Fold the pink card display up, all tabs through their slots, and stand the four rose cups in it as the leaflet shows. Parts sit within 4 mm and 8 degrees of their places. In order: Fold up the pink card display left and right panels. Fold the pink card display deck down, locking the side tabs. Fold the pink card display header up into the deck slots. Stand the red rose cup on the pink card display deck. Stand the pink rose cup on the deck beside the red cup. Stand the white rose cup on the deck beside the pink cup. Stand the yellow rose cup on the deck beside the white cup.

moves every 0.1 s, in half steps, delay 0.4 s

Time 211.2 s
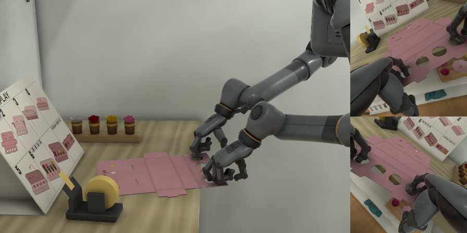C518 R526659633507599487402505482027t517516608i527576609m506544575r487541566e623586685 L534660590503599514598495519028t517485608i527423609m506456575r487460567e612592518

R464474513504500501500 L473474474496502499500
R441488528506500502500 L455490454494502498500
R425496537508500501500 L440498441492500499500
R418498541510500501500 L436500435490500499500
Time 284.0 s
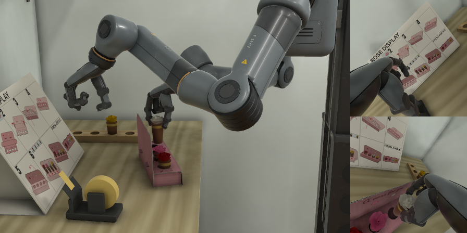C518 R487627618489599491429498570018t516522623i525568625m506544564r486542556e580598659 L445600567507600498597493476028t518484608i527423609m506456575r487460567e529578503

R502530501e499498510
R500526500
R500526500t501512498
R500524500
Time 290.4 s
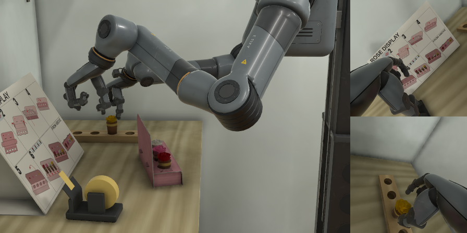C518 R447637676489599492433499575034t517512624i527581625m506544575r487540566e559592675 L445600567507600498597493476028t518484608i527423609m506456575r487460567e529578503

hold
hold
hold
R500498500
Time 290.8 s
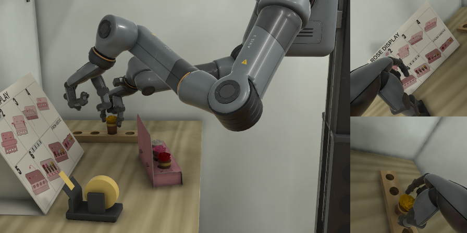C518 R447641676488599492433498575034t517512624i527581625m506544575r487540566e559592675 L445600567507600498597493476028t518484608i527423609m506456575r487460567e529578503

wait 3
Rt500505500i499495500
hold
Rt500505500
Rt500504500i499494500
Rt500503500i499494500
Rt500504500i499494500
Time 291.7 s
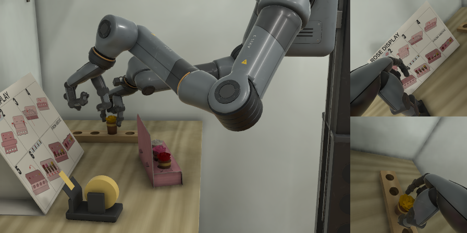C518 R447641676488599492433498575029t517515624i526578625m506544575r487540566e559592675 L445600567507600498597493476028t518484608i527423609m506456575r487460567e529578503

Rt500504500i499493500
Rt500504500i499493500
Rt500501499i500497499
Rt501506499i500494498m500500499r500500499
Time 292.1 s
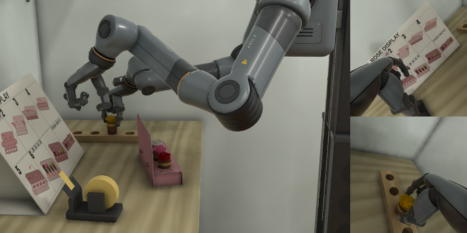C518 R447641676488599492433498575022t517519624i526571625m506544575r487540566e559592675 L445600567507600498597493476028t518484608i527423609m506456575r487460567e529578503

Rt501511498i499491497m500500497r500500497
Rt501513498i499489497
R502484501m500500497r500500497
R502460501t502512498i499488497m500500497r500500497e498494512
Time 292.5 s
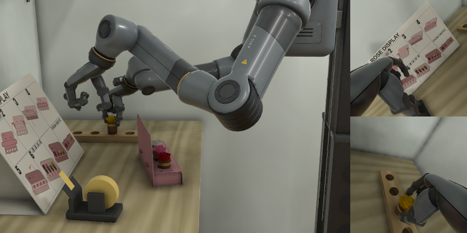C518 R447641676488599492433498575020t516519623i525568625m506544575r487541566e559592675 L445600567507600498597493476028t518484608i527423609m506456575r487460567e529578503

R499428502m500500497e493492514
R497396501m500500497r500500497e485490514
R514386496e495494513
R548398490m500500497r500500497e521500514
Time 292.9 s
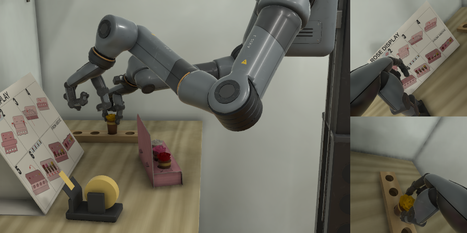C518 R447637676488599492434498575018t516521623i525568625m506544571r487541562e559591676 L445600566507600498597493476028t518484608i527423609m506456575r487460567e529578503

R582424478501498498500
R606452465501496498500
R606478442501494498500m500501498r500501499
R590500415
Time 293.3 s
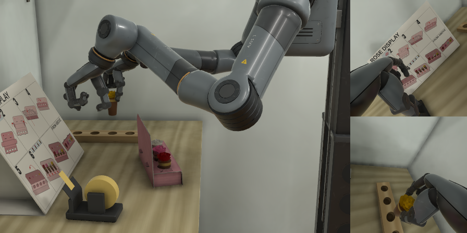C518 R451615675488599492433498575018t516521623i525567625m506544567r487541559e560590679 L445600566507600498597493476028t518484608i527423609m506456575r487460567e530578503

R570516393499496497500e544512471
R554526383499496497500t503512498m500501499r500501499e528510468
R548528381501496498500e520512462
R551530380500496500500e515512457
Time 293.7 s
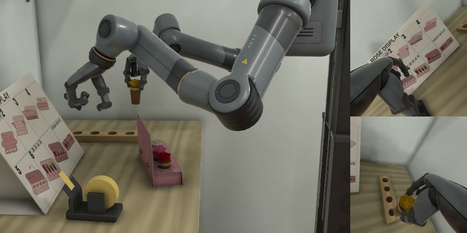C518 R473609663488599492431497572018t516521623i525567625m506545565r487541558e576594676 L446599567507600498597493476028t518484608i527423609m506456575r487460567e529578503

R539522408e510510465
R517510457498498499500
R503502492
hold
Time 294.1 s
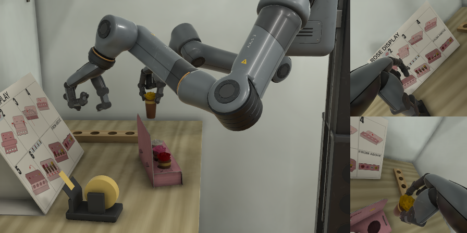C518 R484615637488599492429497570019t516521623i525567625m506545564r487542557e581596669 L445600566507600498597493476028t518484608i527423609m506456575r487460567e529578503

hold
hold
R495526496
R487552493
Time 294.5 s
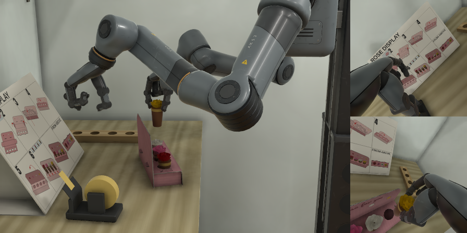C518 R486616632489599491428498570019t516521623i525567625m506545564r486542557e582597666 L445600567507600498597493476028t518484608i527423609m506456575r487460567e529578503

R485560495
R489554496
R495548496
R501542498e502498507
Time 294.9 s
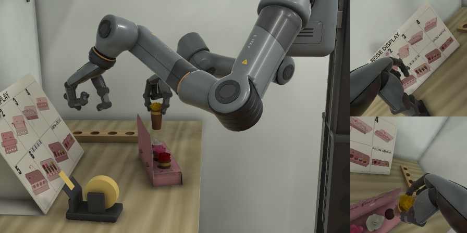C518 R485621631489599491428498570019t516521623i525567625m506545564r486542557e582597666 L445600566507600498597493476028t518484608i527423609m506456575r487460567e529578503

R502536501
R499534502
R499532502
R500530500
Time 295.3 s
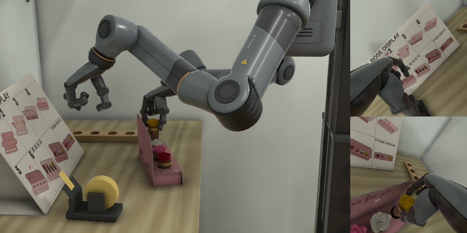C518 R484632630489599491428498570019t516521623i525567625m506545564r486542557e582596666 L445600566507600498597493476028t518484608i527423609m506456575r487460567e529578503

R500528500
R502524501
R502514501
R502506501
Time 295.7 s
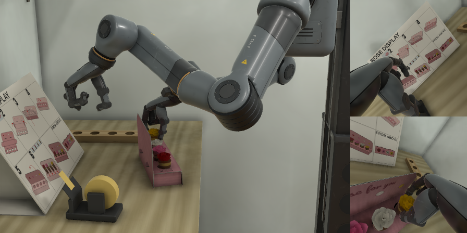C518 R483640631489599491428498570019t516521623i525567625m506545564r486542557e583596667 L445600567507600498597493476028t518484608i527423609m506456575r487460567e529578503

hold
R500502500
Rt502509499i499491498
R500502500t501503500i500497500
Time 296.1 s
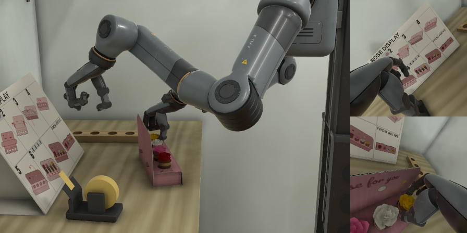C518 R484643631489599491428498570019t516521623i525567625m506545564r486542557e583596667 L445600566507600498597493476028t518484608i527423609m506456575r487460567e529578503

Rt500499500i500501500
Rt500499500i500501500
Rt500498500i500502500
Rt500498500i500502500
Rt500494500i501507500m500499502r500499502
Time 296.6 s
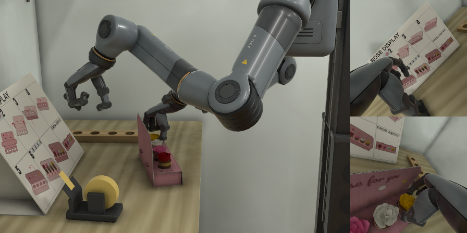C518 R484643631489599491428498570020t517520624i525568625m506545564r486542557e583596667 L445600566507600498597493476028t518484608i527423609m506456575r487460567e529578503

Rt500494500i501508500m500499505r500499505
Rt500497500m500500506r500498506
Rm500500506r500499506
Rm500500505r500499505
Rm500499505
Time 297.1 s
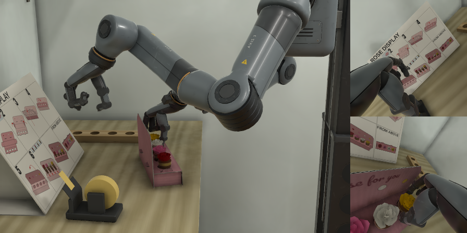C518 R484643631489599491428498570028t516515624i526575625m506545566r487541559e583596667 L445600566507600498597493476028t518484608i527423609m506456575r487460567e529578503

R500494500r500500502
R500468500
R502440501
R514430509e506496508
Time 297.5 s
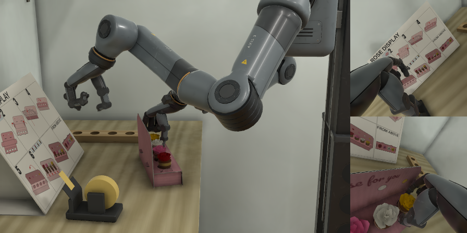C518 R484643631489599491428498570030t516514624i526578625m506544573r487540565e583596667 L445600566507600498597493476028t518484608i527423609m506456575r487460567e529578503

R531434520e519494519
R552446533e546488527
R569456546e566478534
R577460551e577470540
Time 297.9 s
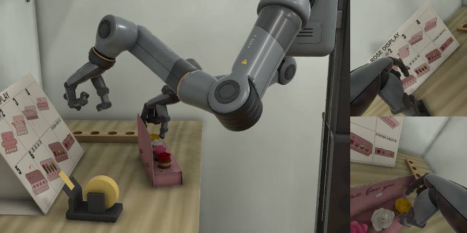C518 R485632631489599491428498570030t516514624i526578625m506544575r487540566e584596667 L445600566507600498597493476028t518484608i527423609m506456575r487460567e529578503

R577460551e579462541
R576460550e581454540
R570464548e578446538
R543478528
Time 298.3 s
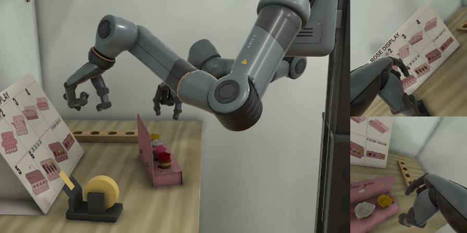C518 R499622640489599491428498570030t516514624i526578625m506544575r487540566e598592675 L445600567507600498597493476028t518484608i527423609m506456575r487460567e529578503

hold
hold
R498502499
hold
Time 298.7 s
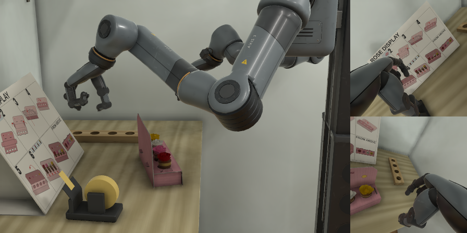C518 R513614650488599491428498570030t516514624i526578625m506544575r487540566e613582682 L445599567507600498597493476028t518484608i527423609m506456575r487460567e529578503

hold
hold
hold
hold
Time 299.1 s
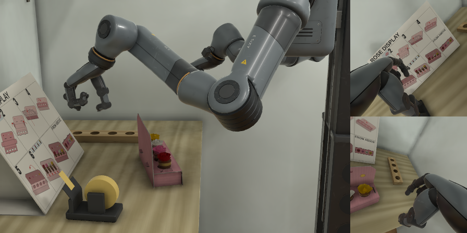C518 R512614650489599491428498570030t516514624i526578625m506544575r487540566e613582682 L445600566507600498597493476028t518484608i527423609m506456575r487460567e529578503

hold
hold
hold
hold
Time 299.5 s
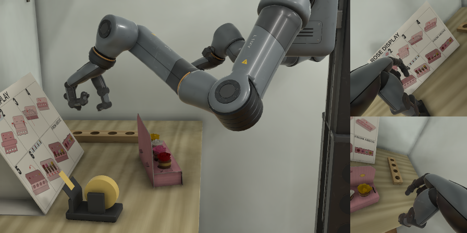C518 R513614650489599491428498570030t516514624i526578625m506544575r487540566e613582682 L445600567507600498597493476028t518484608i527423609m506456575r487460567e529578503

hold
hold
hold
hold
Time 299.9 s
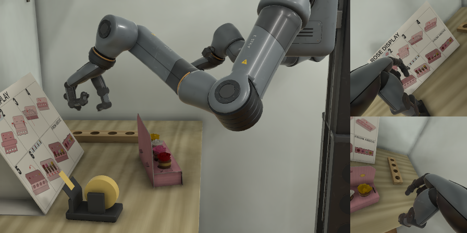C518 R513614650489599491428498570030t516514624i526578625m506544575r487540566e613582682 L445600567507600498597493476028t518484608i527423609m506456575r487460567e529578503

hold
hold
hold
hold
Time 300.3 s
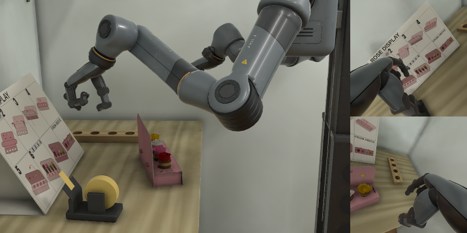C518 R513614650489599491428498570030t516514624i526578625m506544575r487540566e613582682 L445600567507600498597493476028t518484608i527423609m506456575r487460567e529578503

done
